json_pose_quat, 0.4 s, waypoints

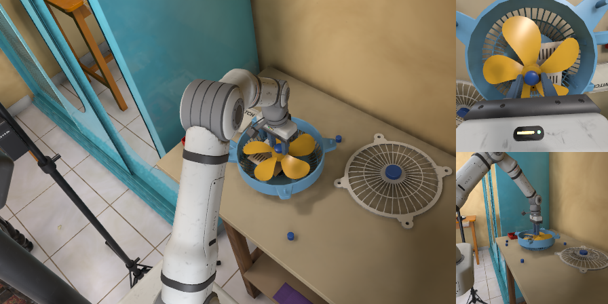R 586 211 99, 1 0 -100, 2 100 0, 37. Camera 20 -334 1095, 36 51 -78, 68 -72 -16
{"arm": {"position": [0.586, 0.211, 0.099], "rotation": [0.003, 0.008, 1.000, 0.002], "gripper": 0.037}}

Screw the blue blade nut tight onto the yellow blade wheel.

{"arm": {"position": [0.585, 0.211, 0.099], "rotation": [0.003, 0.007, 1.000, 0.002], "gripper": 0.000}}
